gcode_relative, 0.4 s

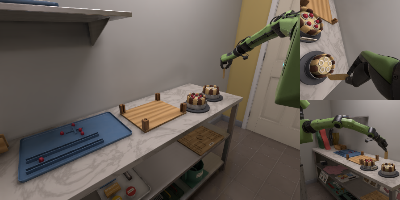R 436 -770 1077, 17 -52 -84, 96 28 2, 0, tips 14 36 124, 17 56 126, 7 45 62, -10 43 56. Base. Camera 155 504 1323, 58 -72 -39, -79 -62 -3

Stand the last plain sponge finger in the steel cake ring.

G91 G1 X0.0 Y-0.5 Z-32.1 A0.0 B0.0 C0.0 S0.0
